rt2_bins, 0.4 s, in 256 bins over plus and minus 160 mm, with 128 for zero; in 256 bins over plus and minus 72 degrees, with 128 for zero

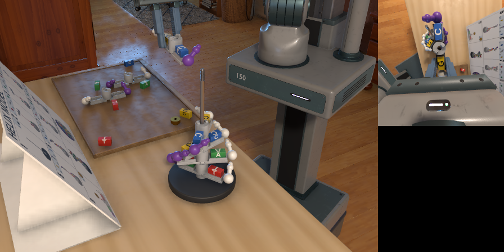R 556 17 300, 15 28 -95, 90 -44 1, 22. Camera 1116 574 598, -63 -57 -54, -67 75 -1

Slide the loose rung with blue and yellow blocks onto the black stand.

0 127 174 127 129 129 128 255
